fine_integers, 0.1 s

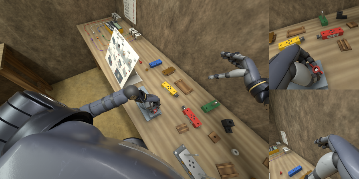R 559 -152 369, 36 77 -53, 89 -11 43, 96, tips 15 -12 123, 21 106 124, 4 106 125, -13 107 122, -28 104 102. L 369 16 92, -23 -37 -90, -86 51 1, 8, tips 16 -31 125, 15 -62 125, 7 -45 65, -10 -43 57, -21 -42 52. Base. Camera 113 31 678, 48 24 -84, 44 -90 0
55912,-15215,36904,-16944,-18770,-13322,9600,1500,-1206,12306,2110,10566,12424,398,10634,12532,-1251,10669,12162,-2812,10436,10222,36856,1639,9184,13527,-23769,2983,781,1559,-3067,12454,1525,-6245,12539,672,-4451,6488,-974,-4277,5713,-2128,-4170,5204,0,0,0

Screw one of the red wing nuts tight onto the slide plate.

55911,-15213,36903,-16943,-18770,-13323,9600,1492,-1200,12307,2112,10562,12425,393,10631,12533,-1256,10666,12164,-2816,10434,10224,36866,1633,8673,13539,-23769,2975,0,1632,-3766,12274,1623,-5534,12340,667,-4460,6515,-980,-4277,5699,-2088,-4172,5223,0,0,2
